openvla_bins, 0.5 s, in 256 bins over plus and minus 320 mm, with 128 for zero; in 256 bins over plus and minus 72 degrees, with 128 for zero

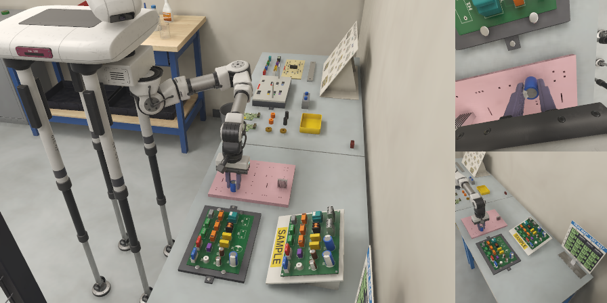R 22 119 1419, 3 82 58, -97 -11 22, 24. Base. Camera 952, -4 -81 -58

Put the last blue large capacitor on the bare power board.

128 127 92 126 92 103 37 128 128 128
